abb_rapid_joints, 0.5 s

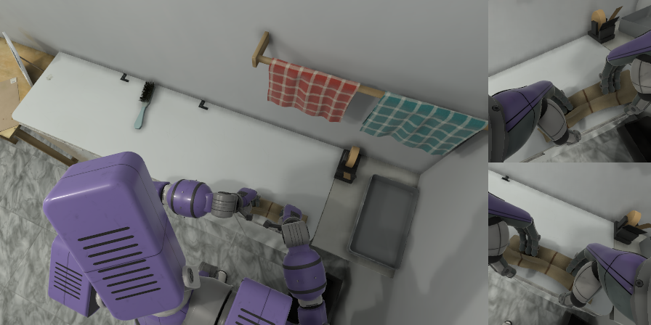R joints 14 32 -19 127 27 -83 41, 345 -144 843, -25 25 -94, 97 -1 -26, 45, tips 15 17 124, 21 77 126, 4 77 125, -13 77 122. L joints 56 26 -76 117 22 -83 86, 347 -37 843, -25 -24 -94, -97 1 25, 45, tips 15 -17 124, 21 -77 125, 4 -77 125, -13 -77 121. Torso joints 485. Base. Camera 144 -190 1965, 30 21 -93, 39 -92 -8
T_ROB_R: MoveAbsJ [14.1,32.5,-18.6,126.8,26.7,-82.6,41.2], vmax, fine, tool0;
T_ROB_R: g_MoveTo 44.7;
T_ROB_R: Set_thumb [14.6,17.0,124.2];
T_ROB_R: Set_index [21.2,76.6,125.7];
T_ROB_R: Set_middle [3.7,76.9,125.0];
T_ROB_R: Set_ring [-12.9,77.5,121.8];
T_ROB_L: MoveAbsJ [56.1,26.3,-75.8,116.9,22.2,-83.4,85.8], vmax, fine, tool0;
T_ROB_L: g_MoveTo 45.1;
T_ROB_L: Set_thumb [14.8,-16.8,124.4];
T_ROB_L: Set_index [20.9,-76.6,125.2];
T_ROB_L: Set_middle [3.9,-77.1,125.0];
T_ROB_L: Set_ring [-12.8,-77.2,121.3];
Set_torso [484.8];
Set_base [0.0,0.0,0.0];

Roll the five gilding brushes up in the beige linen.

T_ROB_R: MoveAbsJ [11.6,32.9,-18.7,127.9,25.8,-81.6,41.6], vmax, fine, tool0;
T_ROB_R: g_MoveTo 44.4;
T_ROB_R: Set_thumb [14.8,17.3,124.2];
T_ROB_L: MoveAbsJ [54.6,26.7,-76.5,118.1,20.9,-83.5,86.7], vmax, fine, tool0;
T_ROB_L: Set_thumb [14.9,-16.8,124.4];
T_ROB_L: Set_index [20.9,-76.4,125.2];
T_ROB_L: Set_ring [-12.4,-76.4,121.3];
